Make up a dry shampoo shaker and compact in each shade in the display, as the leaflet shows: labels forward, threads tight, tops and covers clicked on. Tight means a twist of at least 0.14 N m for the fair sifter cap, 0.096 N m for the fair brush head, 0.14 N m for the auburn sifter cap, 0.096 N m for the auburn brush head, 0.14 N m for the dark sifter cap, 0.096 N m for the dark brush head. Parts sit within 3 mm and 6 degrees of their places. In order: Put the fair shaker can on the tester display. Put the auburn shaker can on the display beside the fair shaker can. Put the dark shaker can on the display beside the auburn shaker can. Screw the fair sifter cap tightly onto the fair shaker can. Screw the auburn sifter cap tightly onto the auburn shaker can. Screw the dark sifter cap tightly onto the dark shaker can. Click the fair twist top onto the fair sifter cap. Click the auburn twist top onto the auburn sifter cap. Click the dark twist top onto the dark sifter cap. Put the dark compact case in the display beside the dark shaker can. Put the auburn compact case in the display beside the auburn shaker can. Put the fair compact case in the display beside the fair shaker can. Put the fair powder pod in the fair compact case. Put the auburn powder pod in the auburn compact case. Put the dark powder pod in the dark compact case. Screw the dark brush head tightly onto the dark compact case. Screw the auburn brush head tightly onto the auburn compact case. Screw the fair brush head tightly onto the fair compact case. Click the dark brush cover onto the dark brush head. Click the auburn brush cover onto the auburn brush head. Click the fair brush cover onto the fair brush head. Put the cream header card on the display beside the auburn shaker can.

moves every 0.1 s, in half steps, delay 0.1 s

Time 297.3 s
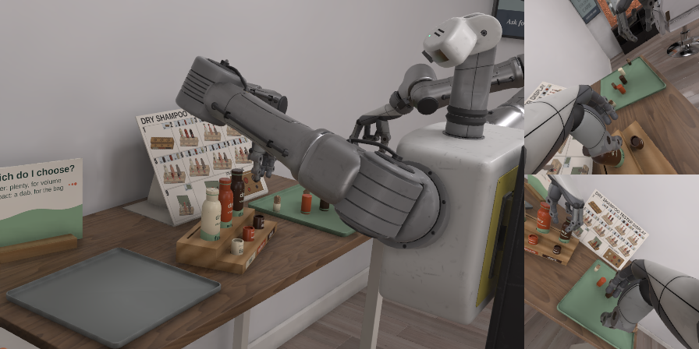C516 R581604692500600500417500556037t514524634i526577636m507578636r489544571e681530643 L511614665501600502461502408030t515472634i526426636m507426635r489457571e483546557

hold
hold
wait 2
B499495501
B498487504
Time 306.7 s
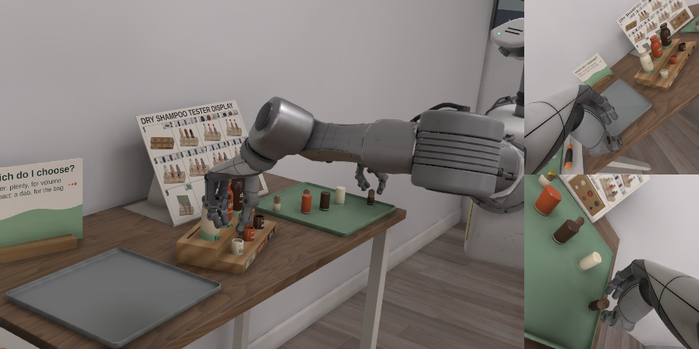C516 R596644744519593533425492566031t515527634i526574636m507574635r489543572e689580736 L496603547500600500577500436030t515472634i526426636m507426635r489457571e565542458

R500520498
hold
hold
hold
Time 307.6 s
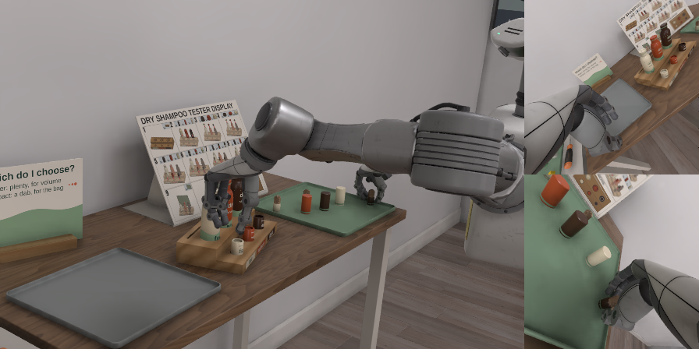C516 R596650744518593532425492566027t515529634i526572636m507572635r489543572e690585736 L496603547500600500577500436030t515472634i526426636m507426635r489457571e565542458

Rt501506500i500494500m500495500
Rt500499500i500498500
Rt500505498i499495498m500498498r500500499
Rt501512496i498493497m500495497r500500497
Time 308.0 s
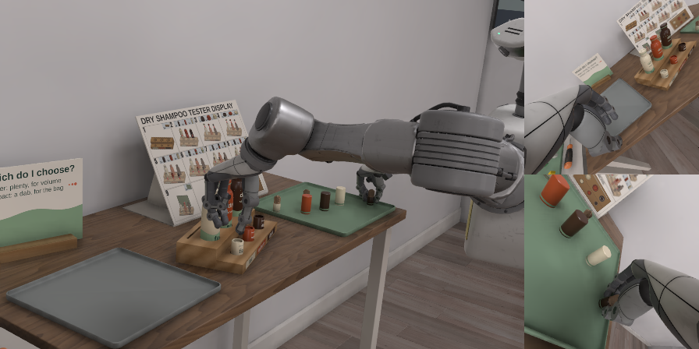C516 R596649744518593532426492566015t516534635i526566636m507565636r489543572e690585736 L496603547500600500577500436030t515472634i526426636m507426635r489457571e565542458

Rt502518494i498491497m499494497
R502494500t501517495r500500497
R500474500t501516495m499494498r500500497
R496450499502496500500t501515495i499490497m500494498r500500497
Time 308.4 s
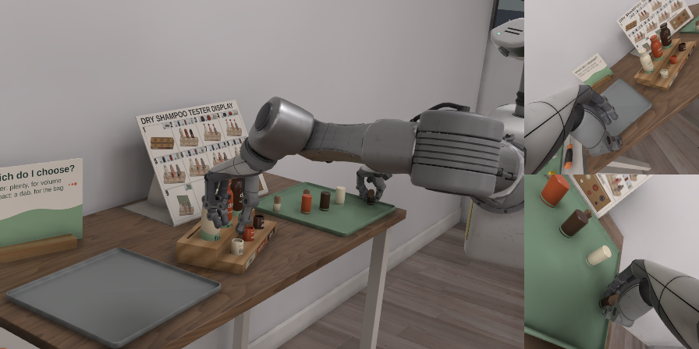C516 R596649744518593532426492566013t516536634i525566636m506564634r489543568e690584736 L496603547500600500577500436030t515472634i526426636m507426635r489457571e565542458

R478430497509478504500t501515495r500500497
R456424494515458507500t501515495r500501497
R434434494521444509500t501515495r500501497
R419450494523436507500t501515495r500501497
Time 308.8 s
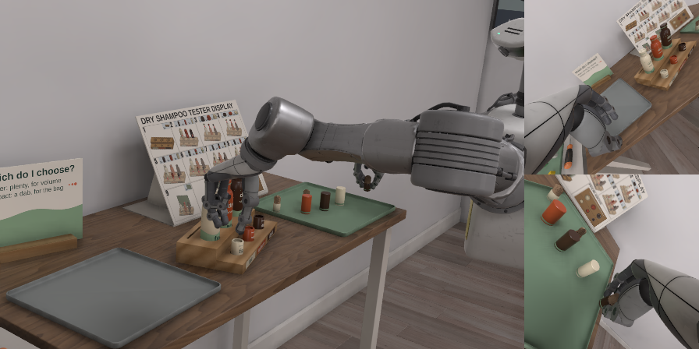C516 R591637744511591539417487554012t516536634i527565636m506563635r489544565e691575736 L496603547500600500577500436030t515472634i526426636m507426635r489457571e565542458

R411464497523434505500t501515495i497489496r500501497
R406470498524432503500t501515495
R402472499523432499500t501515495r500501499
R402472497521432497500t500515495r500501499
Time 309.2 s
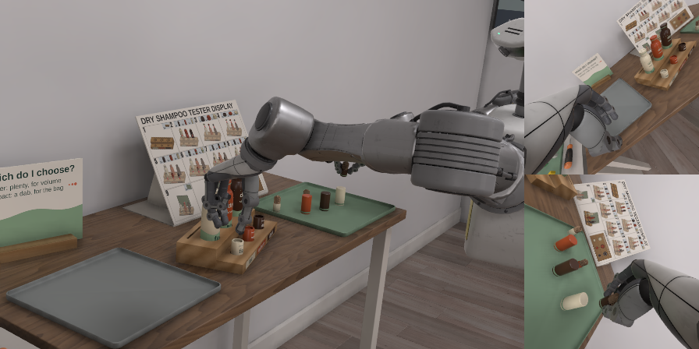C516 R572628744487583554403479508012t516536634i526565636m506563635r489545561e688575737 L496603547500600500577500436030t515472634i526426636m507426635r489457571e565542458

R401470494522432493500t500515495m500496498
R404468491521432490500t500515495
R410468470520432486500t500515495
R424472444518434484500t500515495
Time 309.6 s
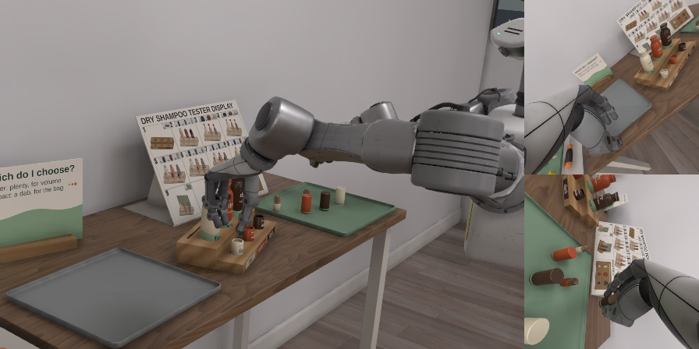C516 R551623743466576555409488460012t516536634i526566636m506563634r489546560e676574740 L496603547500600500577500436030t515472634i526426636m507426635r489457571e566542458

R453480416515434479500t500515495
R481488402513434476500t500515495
R503492394510436474500t500515495
R511498394508436471500t500515495
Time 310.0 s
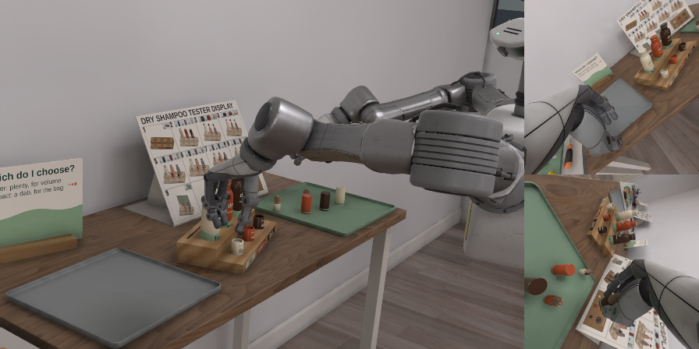C516 R539619728453576545437507422012t516536634i526566636m506563634r489546560e662563741 L495603547500600500577500436030t515472634i526426636m507426635r489457571e566542458

R507502393505436468500t500515495e423476497
R497504395501436467500t500515495e405490495
R481506400499436467500t500515495e384502489
R470512405497434467500t500515495
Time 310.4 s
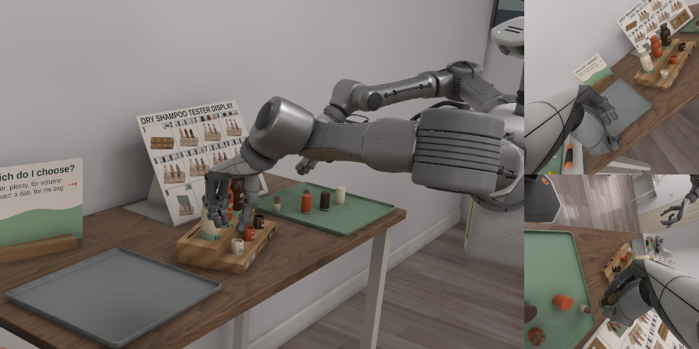C516 R540619706453584527481520404012t516536634i526566636m506563634r489546560e649558741 L496603547500600500577500436030t515472634i526426636m507426635r489457571e565541458

R454514412493434468500t500515495
R442518421490436471500t499515495
R434522428488436473500t499515495
R431524431485436474500t499515495
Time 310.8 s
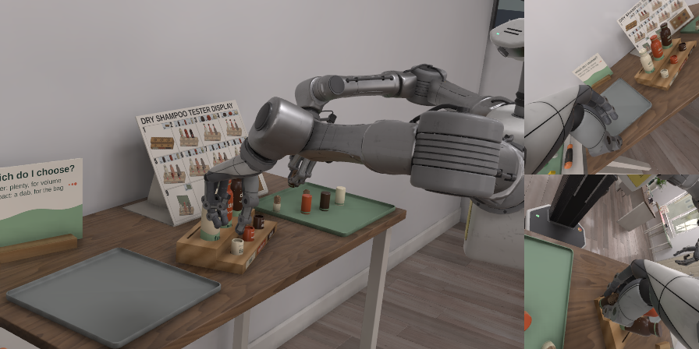C516 R531623687464593504530516406012t516536634i526566636m506563634r489546560e620563735 L495603547500600500577500436030t515472634i526426636m507426635r489457571e566542458

R429524433482434480500t499515495e342540397
R432526438483438484500t499515495m500497499
R451522452488454489500t499515495
R474518470493472492500t499515495
